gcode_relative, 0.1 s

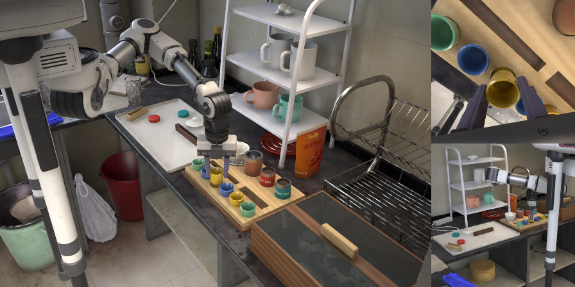R 570 -123 70, -1 1 -100, 82 -58 -1, 41. Base. Camera 14 -985 784, 46 72 -51, 84 -54 -1

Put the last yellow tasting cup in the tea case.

G91 G1 X0.0 Y0.0 Z0.0 A0.0 B0.0 C0.0 S31.6
